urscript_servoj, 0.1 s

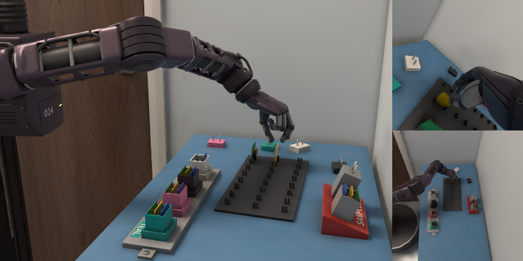R joints 104 -1 -118 68 66 -64 92, 640 60 73, 14 -3 -99, 97 -19 14, 14, tips 12 26 105, 19 53 105, 5 52 105, -8 34 55, -18 33 50. Torso joints 501. Base. Camera 583 -953 400, -13 95 -29, 99 13 -2
servoj([1.8119, -0.0121, -2.0607, 1.1831, 1.1515, -1.1152, 1.5992])
rq_move(212)
set_thumb([0.012, 0.026, 0.105])
set_index([0.019, 0.053, 0.105])
set_middle([0.005, 0.052, 0.105])
set_ring([-0.008, 0.034, 0.055])
set_little([-0.018, 0.033, 0.050])
set_torso([0.501])
set_base([0.000, 0.000, 0.0000])

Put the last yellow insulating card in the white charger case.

servoj([1.7924, -0.0176, -2.0681, 1.1746, 1.1342, -1.1064, 1.6115])
rq_move(213)
set_thumb([0.013, 0.026, 0.105])
set_little([-0.017, 0.033, 0.049])
set_base([0.000, 0.000, -0.0001])
